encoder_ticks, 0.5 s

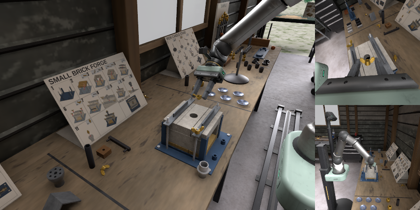R joints 52 28 35 118 39 58 -112, 462 1 192, 7 75 -65, 93 -28 -22, 43. Torso joints 517. Base. Camera 243 661 556, 45 -73 -52, -85 -53 0
2637,2367,2451,3394,2488,2704,771,43,517,0,0,2048

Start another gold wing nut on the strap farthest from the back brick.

2818,2530,2492,3404,2522,2891,456,34,517,0,0,2048
